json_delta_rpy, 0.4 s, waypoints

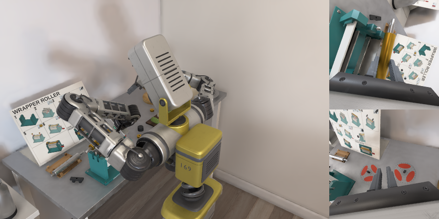R 536 -277 1085, 59 39 -71, 55 -83 0, 14. L 401 62 1025, 64 34 -69, 69 14 71, 29. Base. Camera -452 732 1794, 51 -69 -51, -81 -59 -1

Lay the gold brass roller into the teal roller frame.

{"right": {"position": {"x": -0.3, "y": 0.0, "z": 0.1}}, "left": {"position": {"x": -23.3, "y": -10.3, "z": -16.8}, "rotation": {"roll": 1.6, "pitch": 4.7, "yaw": -8.8}, "grip": 0.17}}
